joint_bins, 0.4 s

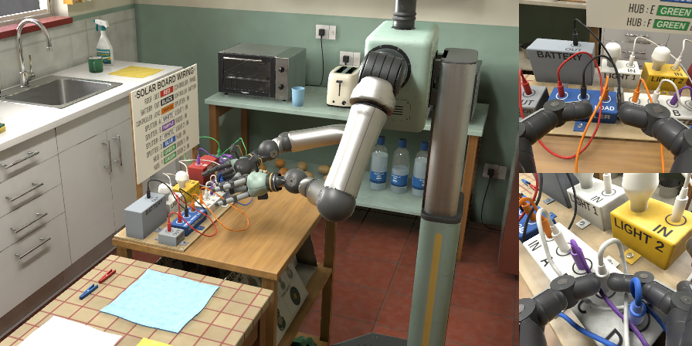R joints 16 10 -11 68 -42 -9 98, 659 -46 65, 61 69 -40, 73 -68 -6, 5, tips 0 -13 131, 23 78 145, 0 9 132, -23 77 145. L joints 11 36 -72 109 63 -27 110, 542 149 159, 98 -3 -21, -4 -100 -1, 21, tips 0 20 129, 23 -102 129, 0 -18 130, -23 -103 129. Torso joints 853. Base. Camera -149 1865 947, 30 -88 -37, -95 -32 1

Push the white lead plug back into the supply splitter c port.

128 128 128 130 128 127 129 23 128 112 137 128 144 119 128 152 142 128 145 119 128 128 128 128 128 128 128 42 128 128 128 128 128 128 128 128 128 128 128 128 128 128 128 128
